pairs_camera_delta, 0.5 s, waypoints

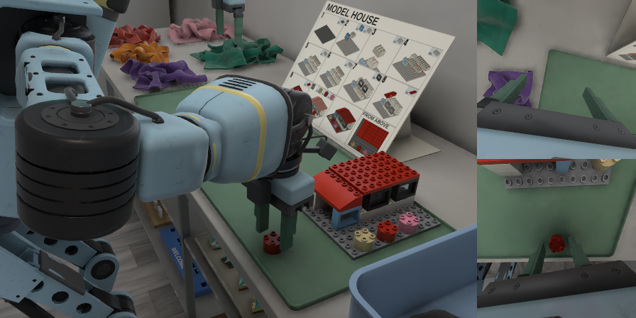R 57 118 713, 0 87 50, 62 39 -68, 46. L -28 -356 1287, 0 87 49, 44 44 -78, 110. Base. Camera 490, 0 -87 -50

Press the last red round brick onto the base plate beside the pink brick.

R: position x=-1 y=+11 z=+6 rotation rx=+0.2 ry=+0.2 rz=+0.1 | L: position x=+0 y=+0 z=+0 | base forward=+0 left=+0 turn_left=+0.0
